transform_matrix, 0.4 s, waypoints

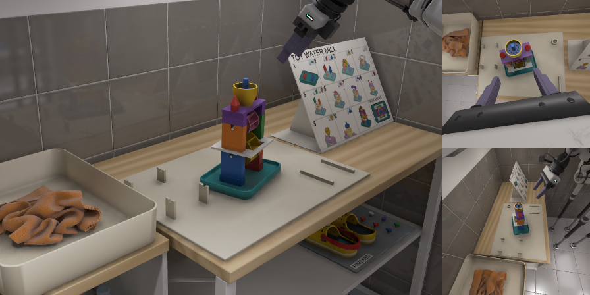R 607 197 345, 55 6 -83, 11 -99 0, 70. Base. Camera 28 1183 590, 57 -73 -38, -78 -62 2
matrix: 0.830 0.113 0.547 0.607 0.094 -0.994 0.063 0.197 0.550 -0.001 -0.835 0.345; gripper: 0.070
base: 0.000 0.000 0.000

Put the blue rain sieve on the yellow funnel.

matrix: 0.832 0.112 0.543 0.601 0.095 -0.994 0.059 0.196 0.546 0.003 -0.838 0.345
